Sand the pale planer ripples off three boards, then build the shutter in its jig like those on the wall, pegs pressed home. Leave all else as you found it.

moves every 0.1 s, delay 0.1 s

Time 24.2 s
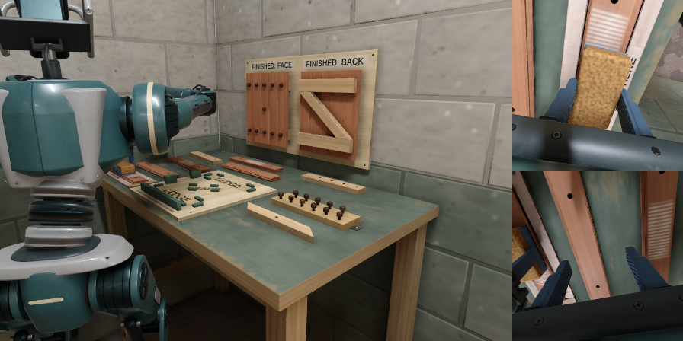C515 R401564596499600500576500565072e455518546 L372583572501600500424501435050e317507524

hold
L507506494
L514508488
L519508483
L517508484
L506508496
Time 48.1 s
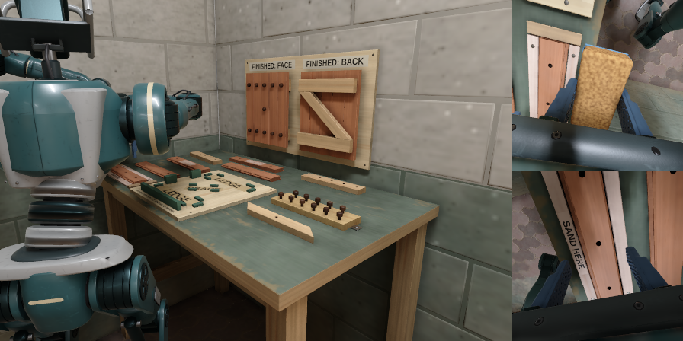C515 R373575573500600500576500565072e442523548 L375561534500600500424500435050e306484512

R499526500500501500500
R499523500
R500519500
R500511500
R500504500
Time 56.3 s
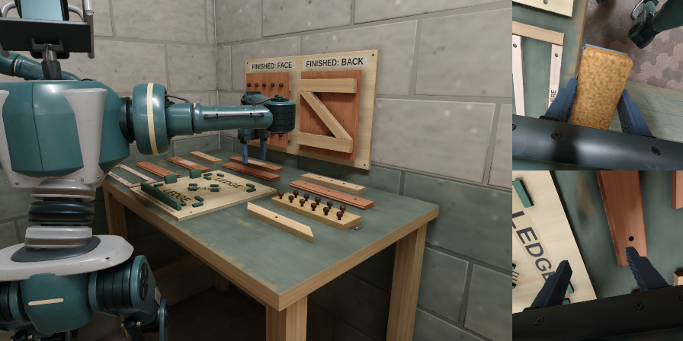C515 R495572555500600499578500563073e515524484 L369561527500600500424500435050e300482509

R458500532
R458501532
R458501531e482496541 Le500499500
R457501532
R457500532
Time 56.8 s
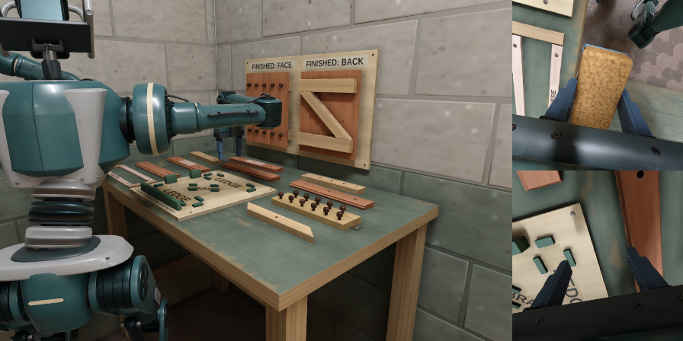C515 R470572574501600499578500563073e504522512 L369561527500600500424500435050e300482509

R457501532
R458501532
R458501531501500501500
R457500531
R459500530
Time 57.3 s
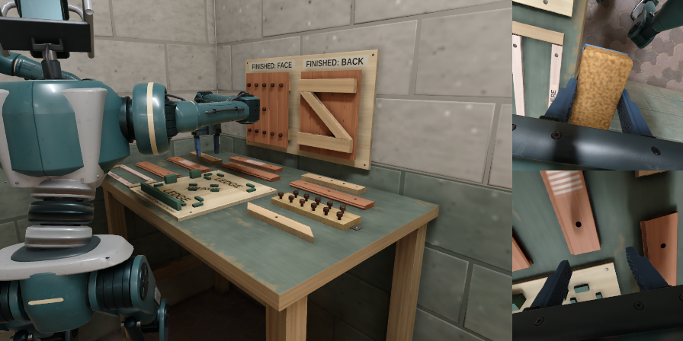C515 R447573591500600500578500562073e486523532 L369561527500600500424500435050e300482509

R462501528
R471501522
R480500515
R490500508
hold
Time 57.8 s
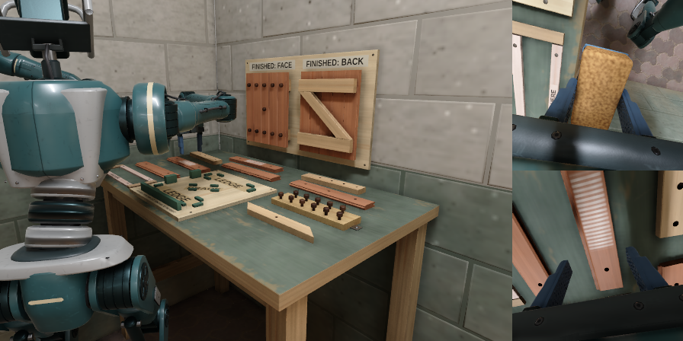C515 R430573603500600500578500562073e471523541 L369561527500600500424500435050e300482509

hold
hold
hold
R502509500
R503518501
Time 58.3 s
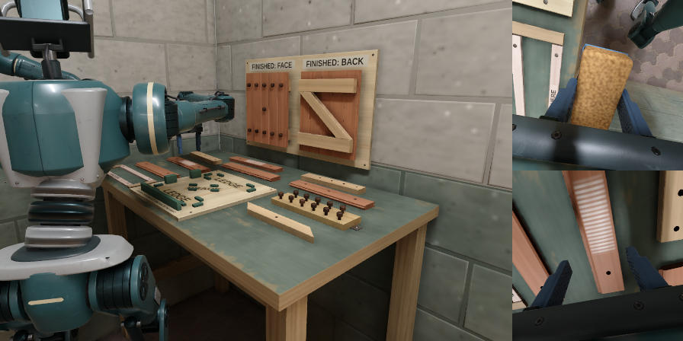C515 R430573603500600500578500563073e471523541 L369561527500600500424500435050e300482509

R503525502
R502525502500501500500
R501523500
R500519500
R500511500
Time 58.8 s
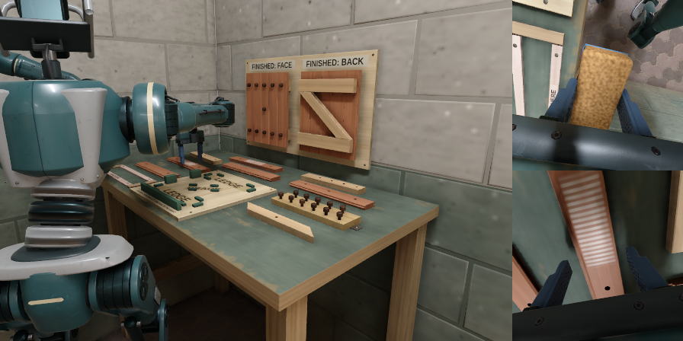C515 R431585604500600500579500562073e471528541 L369561527500600500424500435050e300482509

hold
hold
R500500500500500500460
R500500500500500500460
R500500500500500500460
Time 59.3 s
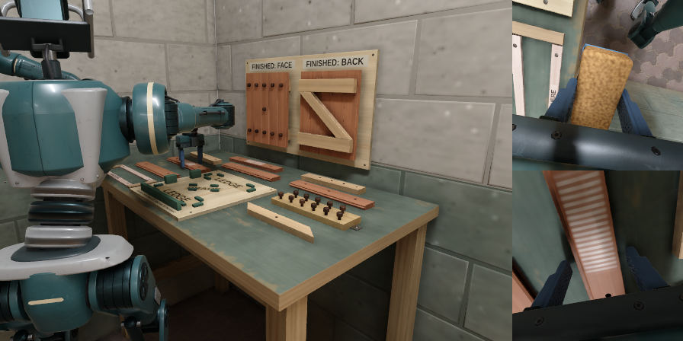C515 R431587604500600500579500562063e471529541 L369561527500600500424500435050e300482509

R500500500500500500460
R500500500500500500460
R500500500500500500490
R500498500500500500490
R500491500500500500490
R499481499
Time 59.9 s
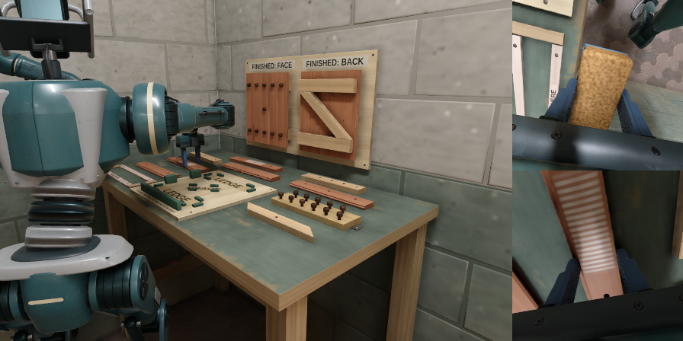C515 R431587604500600500579500562049e471528541 L369561527500600500424500435050e300482509

R494469496
R487464491e500482500 Le501500500
R475472483500499500500e499486501
R465486476e497493501
R459496472500499500500e493496503
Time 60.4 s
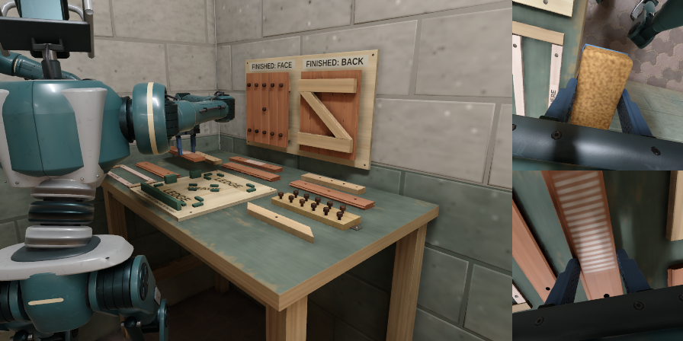C515 R424572598500600500578500562049e471522541 L369561527500600500424500435050e300481509

R459499471e490499505
R459498471500499501500
R458498471500499501500
R459501471
R459500472499499500500
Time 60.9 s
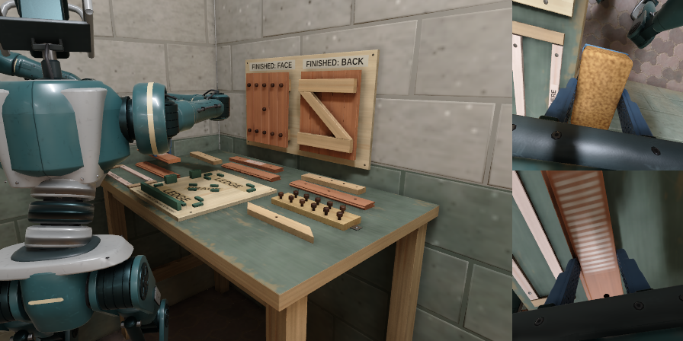C515 R401572582500600500577500563049e464522544 L369561527500600500424500435050e300482509

R459499471
R460501472500499501500
R466512477
R476522483500499500500
R487524491
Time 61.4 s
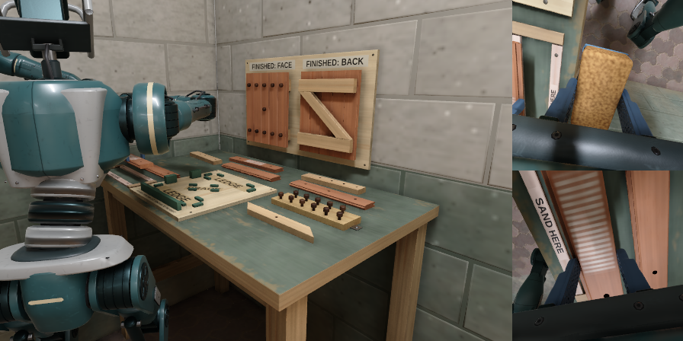C515 R382576568500600500576500564049e452524547 L369561527500600500424500435050e300482509

R496520497
R500511500
hold
hold
hold
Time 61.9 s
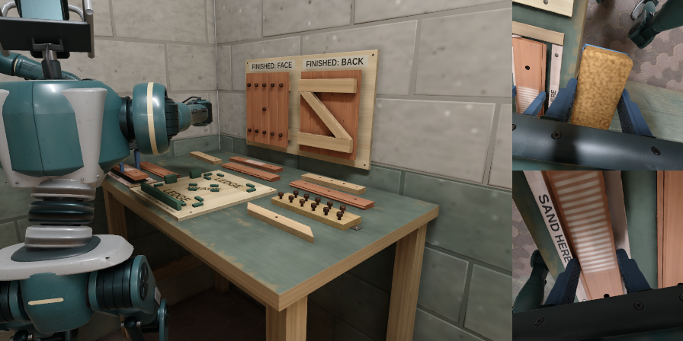C515 R380583566500600500576500565049e451527547 L369561527500600500424500435050e300482509

R499504500
R498509500
R498511499
R499510500
R500506500501499501500
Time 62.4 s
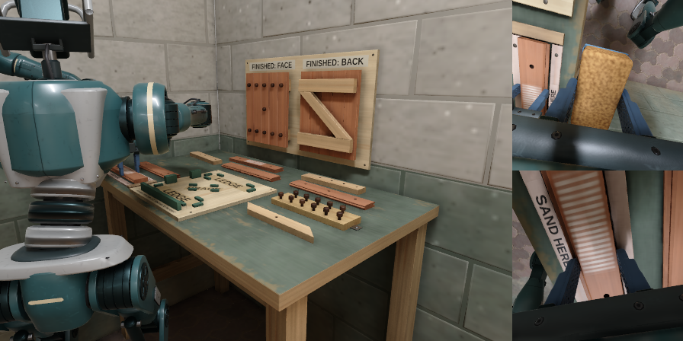C515 R379587566500600500576500565049e450529547 L369561527500600500424500435050e300482509

hold
R500499500500500500500
R500499500
R500500500500500500523
hold
R500499500
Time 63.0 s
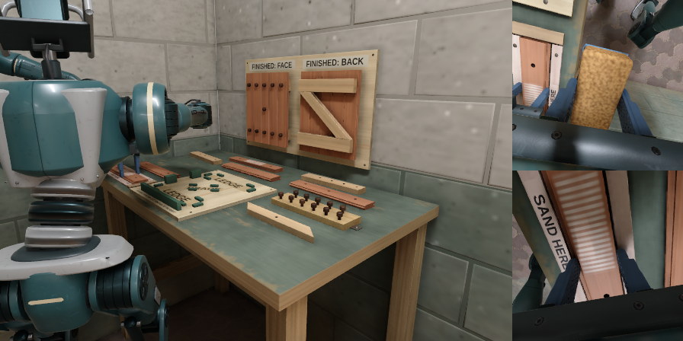C515 R379587566500600500576500565054e451529547 L369561527500600500424500435050e300482509

R500498500
R500497500
R500489500
R501478500 L500500501
R502464501 L500501509
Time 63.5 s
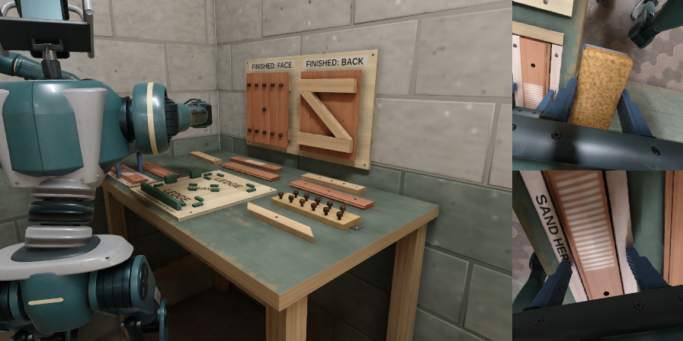C515 R379585566500600500576500565072e451528547 L369561527500600500424500435050e300482509

R505456504 L499503520
R516460514 L498504533
R528471525 L498506543
R537485532 L498507549e511515512
R541495535 L498507551e514515513
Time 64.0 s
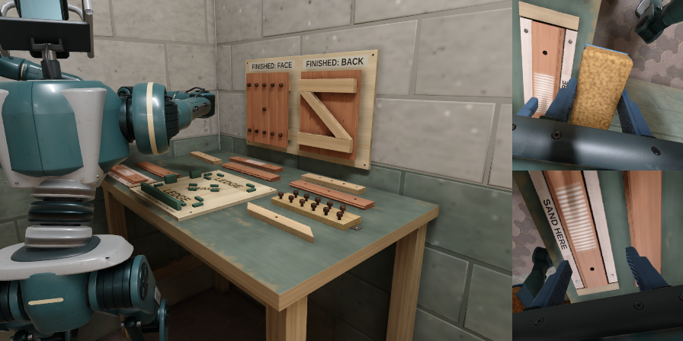C515 R388565574500600500576500565072e457519545 L368563543500600499424500435050e303489514

R541501535 L498506552e516518514
R538502532 L498507552e519519514
R530501525 L498508552e523520513
R520500517 L498510549
R510500509 L498520539
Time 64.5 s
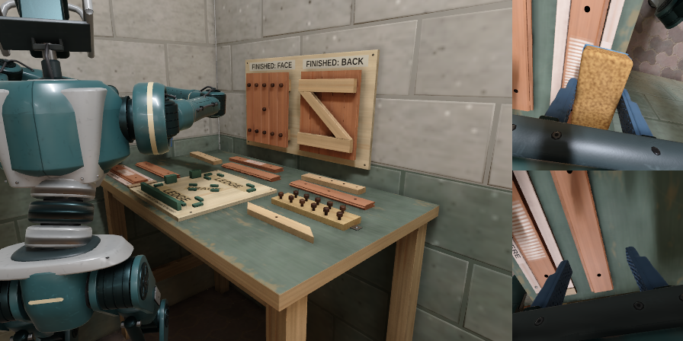C515 R406565590500600500576500565072e464519543 L367567571500600500424500435050e314500522

L499531527
R500500500 L500533514
L500527505500501500500
L500519501
L501513500
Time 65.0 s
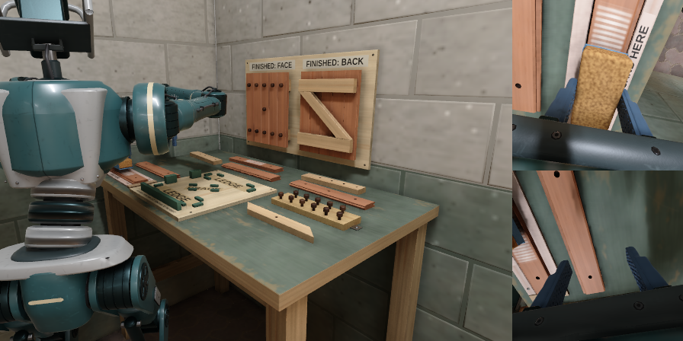C515 R408565592500600500576500565072e464519543 L366581581500600500424500435050e319509525

L501506500
R500500500 L500503499
hold
hold
L511505485
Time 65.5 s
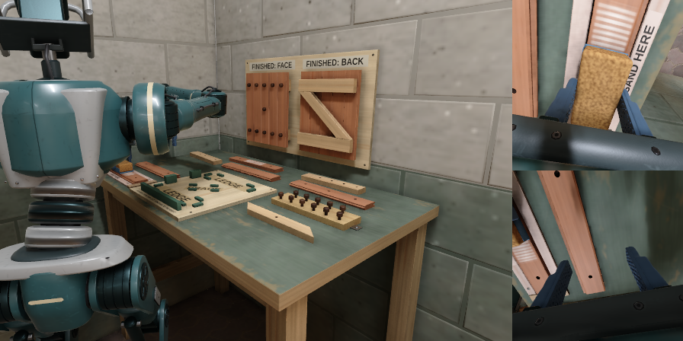C515 R408565592500600500576500565072e464519543 L367583581501600500424501435050e319511525

L523507472
L529507465500500501500
L526507468
L506507491
L486507516
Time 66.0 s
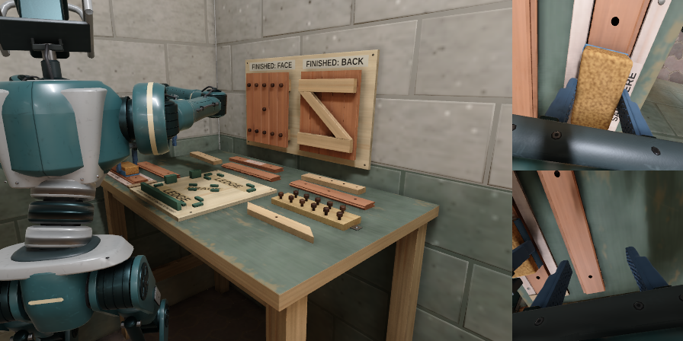C515 R408565591500600500576500565072e464519543 L377583569500600500424501435050e319507524

L472507532
L473507529
L492507506e500502500
L514507482e503493499
L527507467e505491499
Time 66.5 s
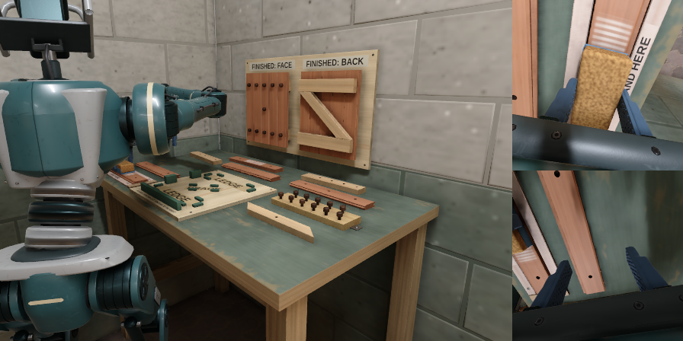C515 R408565592500600500576500565072e464519543 L371583576500600501424501435050e319509525

L526507468e506493499
L506507491e503500500
L485507516
L471507532
L472507530
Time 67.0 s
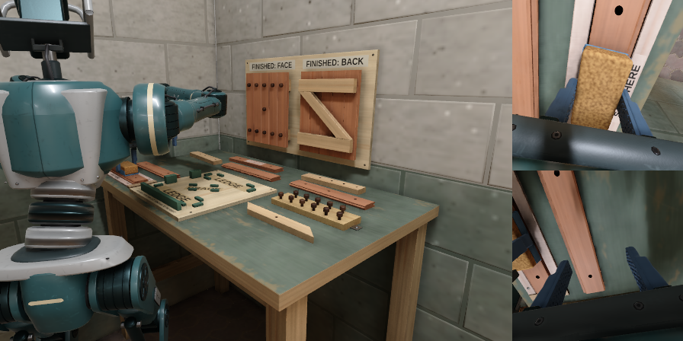C515 R408564591500600500576500565072e464519543 L373583574500600501424501435050e320508524

L492507506
L514507481
L527507467
L526507469
L506507491
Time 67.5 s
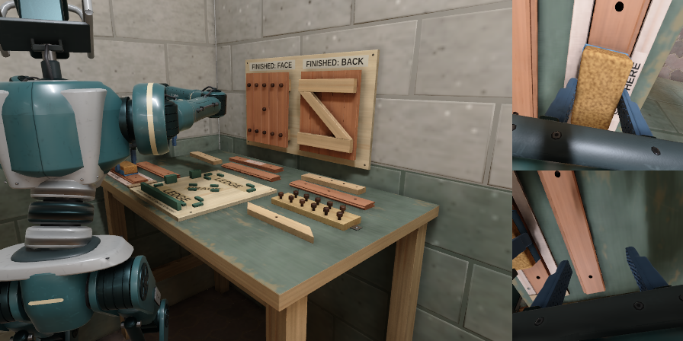C515 R408565591500600500576500565072e464519543 L377583570500600501424501435050e320507524

L485507516
L472507531
L473507530
L492507507
L513507482e502493499
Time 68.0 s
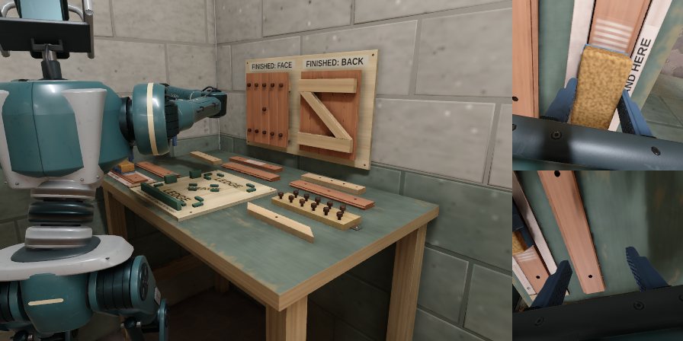C515 R408565591500600500576500565072e464519543 L369583579500600501424501435050e319511525

L526507467
L526507467
L506507491
L485507516
L472507531
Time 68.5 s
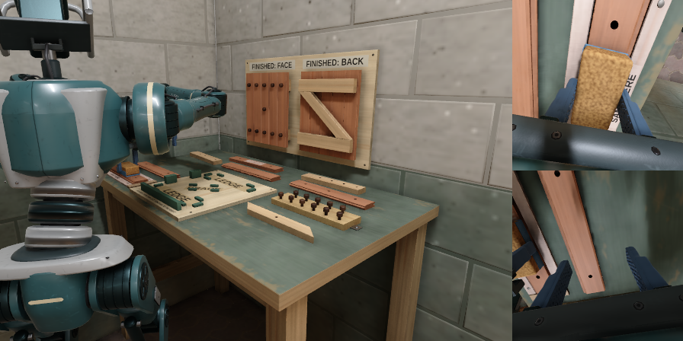C515 R408564591500600500576500565072e464519543 L375583572500600501424501435050e319508524

L473507530
L492507507
L513507482
L526507467
L526507468
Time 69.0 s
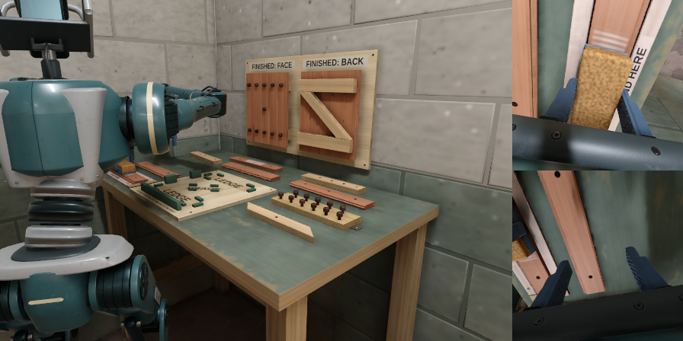C515 R408565591500600500576500565072e464519543 L374583573500600501424501435050e319508525

L507507491
L486507516
L472507531e498510502
L473507529
L492507506
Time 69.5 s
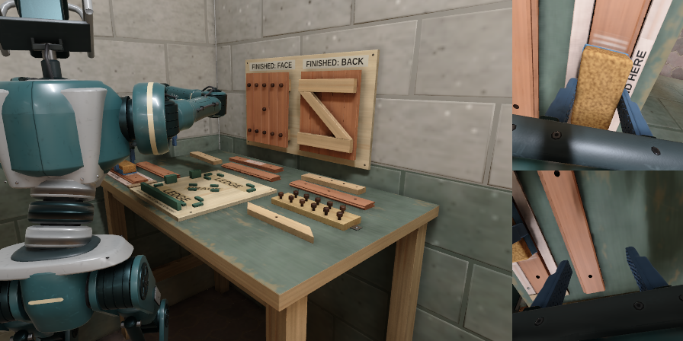C515 R408564591500600500576500565072e464519543 L369583579500600501424501435050e319510525

L513507481
L526507467
L526507468
L507507491
L485507516
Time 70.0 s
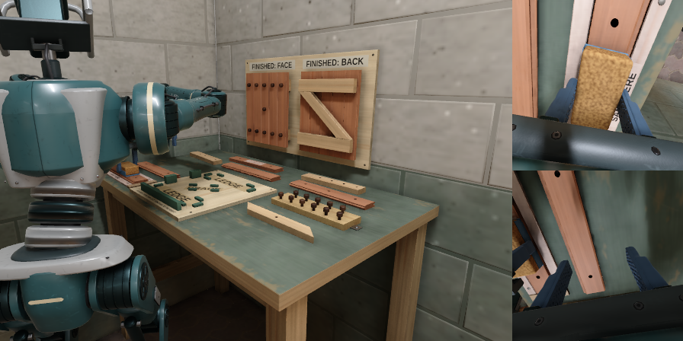C515 R408564591500600500576500565072e464519543 L377583569500600501424501435051e320507524

L472507531
L473507530
L493507506
L513507482
L526507467e504490498
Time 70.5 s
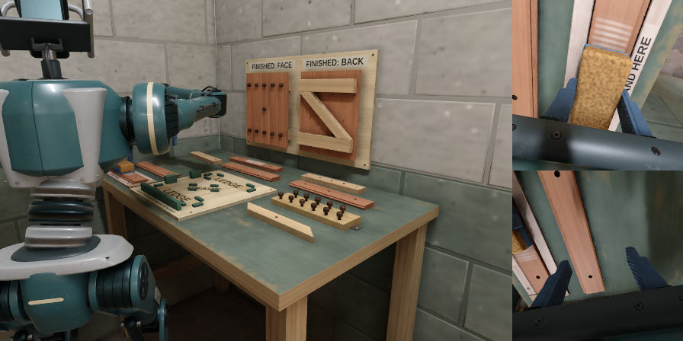C515 R408565592500600500576500565072e464519543 L370583578500600501424501435051e319510525

L526507468e506491498
L507507491e503500500
L485507516e498509502
L472507531e497513503
L473507529
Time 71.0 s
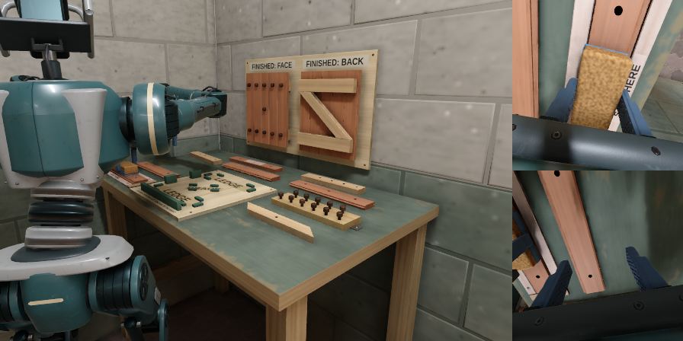C515 R408564591500600500576500565072e464519543 L373583574500600501424501435050e320508524

L492507506
L513507482
L526507467
L527507468
L506507491
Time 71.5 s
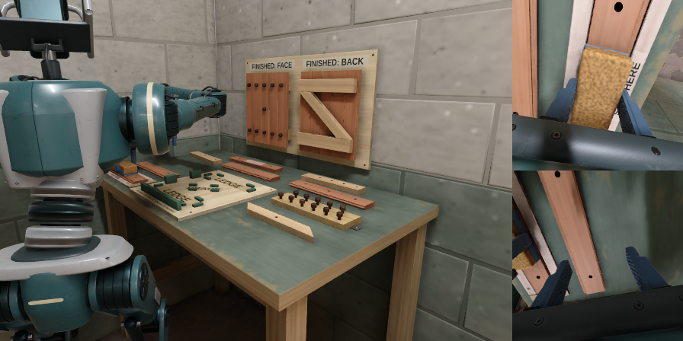C515 R408565591500600500576500565072e464519543 L376583570500600501424501435050e320507524

L485507516
L472507531
L473507530
L492507507
L513507482
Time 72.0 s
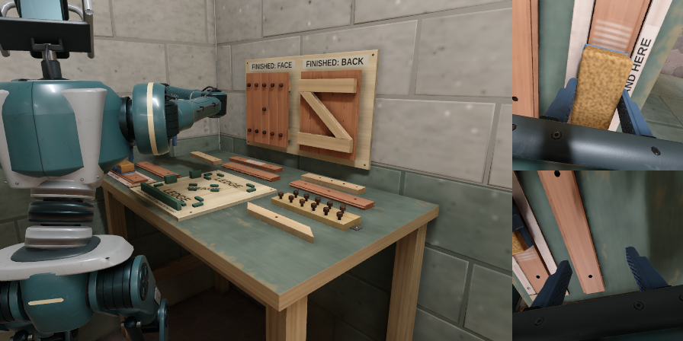C515 R408565591500600500576500565072e464519543 L369583579500600501424501435050e319510525

L526507467e504489498
L526507467
L506507491
L485507516
L472507532
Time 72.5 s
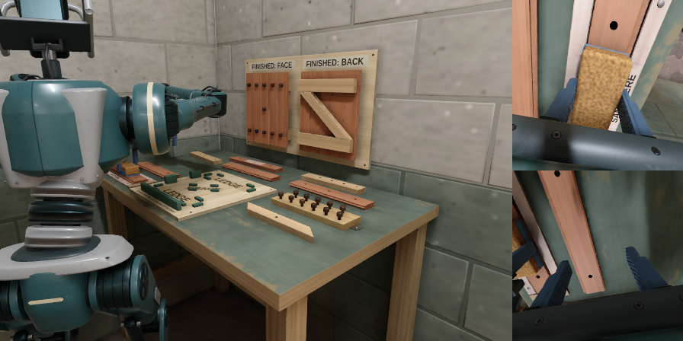C515 R408564591500600500576500565072e464519543 L376583570500600501424501435050e320506524

L471507532
L481507520
L491507507
hold
hold
